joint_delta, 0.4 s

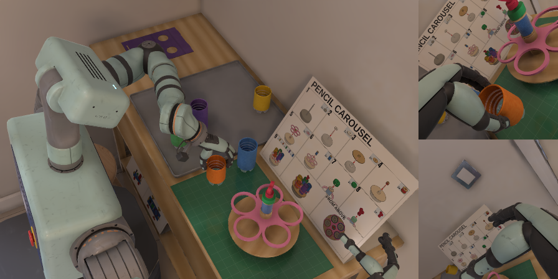R joints 10 79 28 97 -75 66 -131, 495 -403 367, 24 97 -7, 90 -25 -37, 81, tips 13 -10 103, 18 89 104, 3 90 105. L joints 83 43 -64 132 87 -114 123, 410 15 156, -1 -4 -100, -96 27 0, 50, tips 13 -8 105, 17 -69 105, 4 -71 105. Torso joints 210. Base. Camera 49 -641 1116, 30 58 -75, 89 -45 1

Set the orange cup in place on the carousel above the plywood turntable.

R500501501501500500501500 L581372523424549518416498t500499500i500501500m500500500 T499 B500500500
